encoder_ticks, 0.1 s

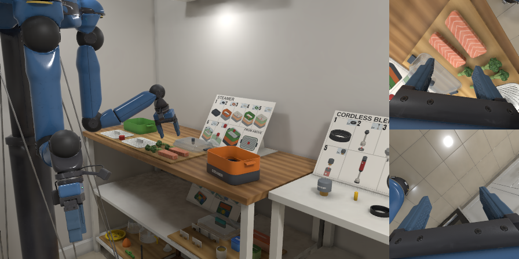R joints 57 -7 118 0 -92 105, 288 -535 84, 19 -29 -94, 27 -90 33, 94. L joints 20 -8 127 -7 -102 59, 397 364 119, 23 22 -95, -97 16 -19, 74. Torso joints 790. Base. Camera 629 -1308 530, -6 97 -22, 100 7 0
2699,1974,3395,2053,1005,3244,94,2280,1961,3488,1964,889,2717,74,790,0,0,2048

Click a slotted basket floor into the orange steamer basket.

2699,1974,3395,2052,1005,3244,94,2387,1938,3491,1978,902,2540,74,790,0,0,2048
